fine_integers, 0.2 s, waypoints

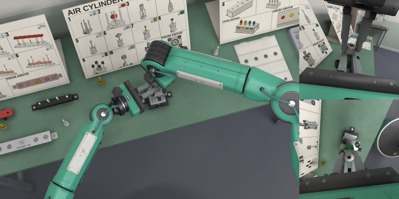R 701 27 181, 1 0 -100, -91 -42 -1, 24. L 699 35 151, 27 -95 -14, -96 -27 -1, 11. Camera 291 169 1373, 29 -8 -95, -28 -96 0
70146,2714,18067,-26459,16854,-69,2393,69927,3546,15068,15211,-11629,13339,1120

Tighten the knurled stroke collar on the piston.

70150,2742,17870,-21398,23010,45,0,69972,3543,15061,15223,-11641,13360,764
